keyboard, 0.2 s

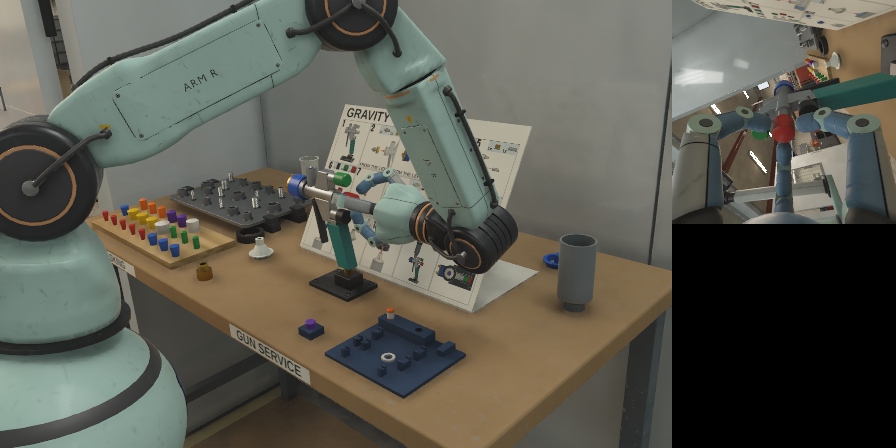R 0 323 960, -68 -1 73, -59 61 -53, 31, tips 0 -24 132, 20 11 132, -20 12 132. Base. Camera 1268, -2 35 94, 100 7 0

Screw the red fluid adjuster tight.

> i17 l19
